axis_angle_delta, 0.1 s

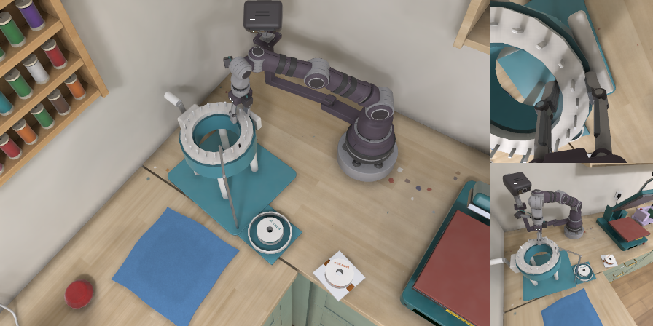R 199 -291 221, 0 -12 -99, -96 29 -4, 30. Camera 727 229 1176, -37 -37 -85, -60 80 -9

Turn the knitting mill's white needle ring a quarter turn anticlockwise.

position: 0.0 0.0 0.0; rotation: -0.41 0.91 0.12 0.6; gripper: 5.0
